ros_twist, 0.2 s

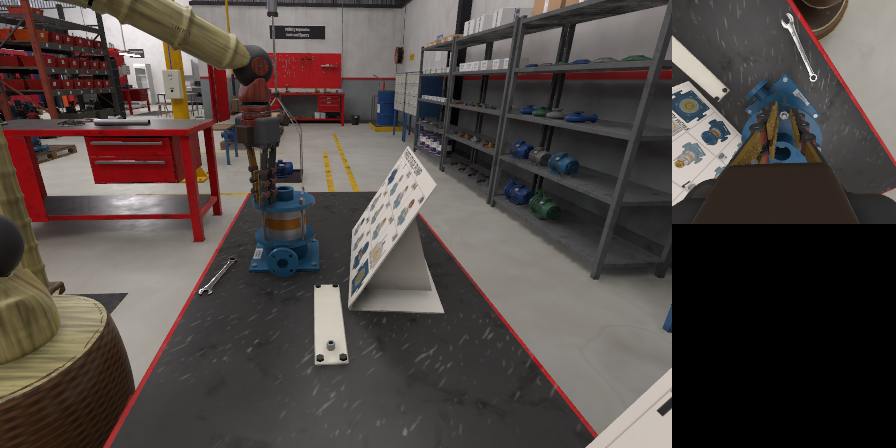R 483 234 182, 1 1 -100, -74 67 0, 20. Camera 552 -614 435, 11 93 -36, 99 -12 1

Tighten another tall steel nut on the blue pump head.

twist: {linear: {x: -0.004, y: 0.002, z: 0.002}, angular: {x: -0.03, y: -0.02, z: 1.96}}
gripper: {position: 0.020}
